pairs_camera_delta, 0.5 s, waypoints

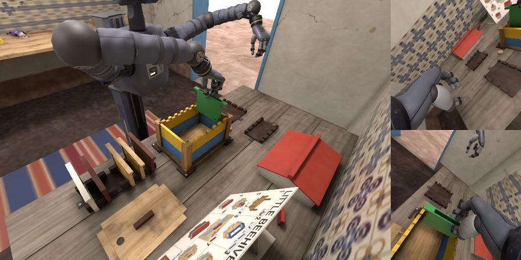R 61 -153 756, 0 74 67, 74 -45 50, 12, tips 14 33 124, 24 59 125, 6 60 125, -10 43 56, -22 42 51. L 331 -422 983, -4 74 67, -47 -60 64, 21, tips 15 -29 124, 23 -65 125, 7 -65 125, -10 -40 66, -21 -39 59. Base. Camera 635, 4 -74 -67

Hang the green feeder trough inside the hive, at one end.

R: position x=-4 y=+56 z=+51 rotation rx=+0.0 ry=+0.0 rz=-0.1 grip=-12 thumb thumb_x=+3 thumb_y=+11 thumb_z=-3 index index_x=-1 index_y=-7 index_z=-2 middle middle_x=+0 middle_y=-5 middle_z=-3 ring ring_x=+0 ring_y=+0 ring_z=+0 little little_x=+1 little_y=+0 little_z=+0 | L: thumb thumb_x=+0 thumb_y=+0 thumb_z=+0 index index_x=+0 index_y=+0 index_z=+0 middle middle_x=+0 middle_y=+0 middle_z=+0 ring ring_x=+0 ring_y=+0 ring_z=+0 little little_x=+0 little_y=+0 little_z=+0 | base forward=+0 left=+0 turn_left=+0.0
